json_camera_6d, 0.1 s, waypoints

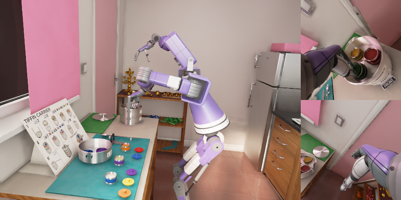R -71 -348 1942, -6 97 25, -99 -8 9, 96, tips 15 -12 123, 21 106 124, 4 106 125, -13 107 122. L -135 57 1752, -13 99 5, 96 14 -24, 3, tips 16 -34 125, 16 -58 126, 7 -44 66, -10 -42 59. Base. Camera 623, 6 -97 -24
{"right": {"position": [-0.071, -0.348, 1.942], "rotation": [-0.103, 0.239, -0.966, -0.993, -0.082, 0.086], "gripper": 0.096, "thumb": [0.015, -0.012, 0.123], "index": [0.021, 0.106, 0.124], "middle": [0.004, 0.106, 0.125], "ring": [-0.013, 0.107, 0.122]}, "left": {"position": [-0.135, 0.057, 1.752], "rotation": [0.248, -0.021, 0.968, 0.960, 0.138, -0.243], "gripper": 0.003, "thumb": [0.016, -0.034, 0.125], "index": [0.016, -0.058, 0.126], "middle": [0.007, -0.044, 0.066], "ring": [-0.010, -0.042, 0.059]}, "base": [0.000, 0.000, 0.000]}

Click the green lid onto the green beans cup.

{"right": {"position": [-0.071, -0.348, 1.941], "rotation": [-0.103, 0.239, -0.966, -0.993, -0.080, 0.086], "gripper": 0.096, "thumb": [0.015, -0.012, 0.123], "index": [0.021, 0.106, 0.124], "middle": [0.004, 0.106, 0.125], "ring": [-0.013, 0.107, 0.122]}, "left": {"position": [-0.135, 0.065, 1.754], "rotation": [0.248, -0.027, 0.968, 0.960, 0.138, -0.242], "gripper": 0.000, "thumb": [0.016, -0.040, 0.123], "index": [0.016, -0.052, 0.124], "middle": [0.007, -0.044, 0.066], "ring": [-0.010, -0.042, 0.058]}, "base": [0.000, 0.000, 0.000]}
